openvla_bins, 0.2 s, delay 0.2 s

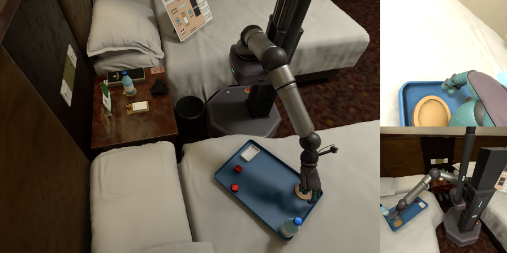R 502 271 1009, 3 61 79, 11 79 -61, 87, tips 15 -4 125, 24 98 126, 6 98 125, -10 40 66, -21 39 60. Base. Camera 1546, -1 -59 -80

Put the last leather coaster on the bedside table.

128 129 131 128 128 128 217 128 128 128 128 128 128 129 127 128 128 128 128 128 129 128 128 128 128
